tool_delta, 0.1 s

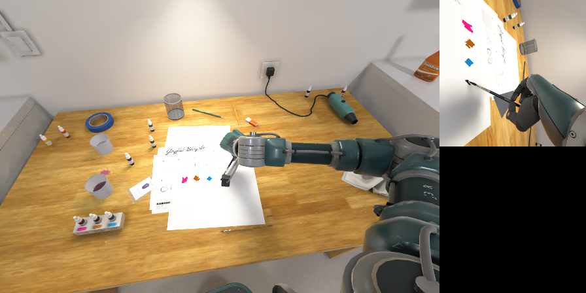R 61 540 424, 34 87 36, -73 0 69, 0, tips 17 36 107, 19 53 108, 7 43 68, -10 42 60, -21 41 54. Base. Head -17 50. Camera 614, 0 77 64, 100 0 0

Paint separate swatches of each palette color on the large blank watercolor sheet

R487500502500500500501t500503499i501497498m500500500r500500499l500500500 B500500500
